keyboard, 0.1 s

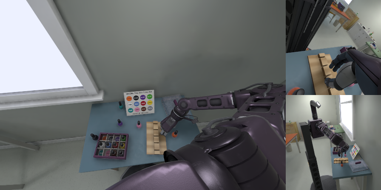R 134 613 205, 0 100 -1, -79 -1 -61, 24, tips 13 21 104, 20 57 105, 5 57 105, -8 34 55, -18 33 50. Base. Camera 719, 0 80 60, 100 0 0

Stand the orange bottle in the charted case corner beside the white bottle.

> d16 w2
